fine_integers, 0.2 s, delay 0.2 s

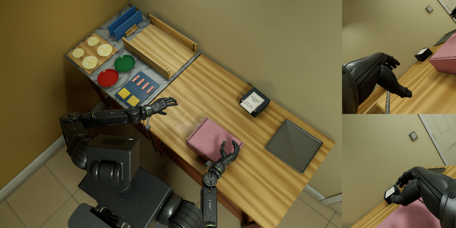R 493 -194 171, 86 48 -13, 50 -84 21, 29, tips 12 18 104, 17 60 105, 4 60 105, -10 62 102, -23 63 92. L 509 149 158, 52 -33 -78, -68 39 -62, 73, tips 12 3 105, 18 -82 105, 3 -82 105, -10 -82 102, -22 -79 90. Base. Camera 28 -262 1382, 34 29 -90, 54 -84 -7
49282,-19363,17076,-20839,-7850,-19254,2924,1250,1846,10405,1727,6021,10490,378,6038,10499,-1028,6165,10166,-2327,6323,9152,50911,14887,15844,-13468,23497,-8346,7258,1219,317,10452,1787,-8201,10550,346,-8202,10486,-1028,-8182,10168,-2230,-7911,9006,0,0,0

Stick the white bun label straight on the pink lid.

48692,-19651,17311,-20791,-7820,-19299,2935,1260,1855,10407,1724,6027,10488,382,5997,10516,-1029,6197,10164,-2315,6397,9147,50347,14594,16199,-13421,23462,-8351,7246,1227,408,10497,1783,-8195,10552,344,-8271,10486,-1032,-8187,10164,-2322,-8155,8864,898,624,308
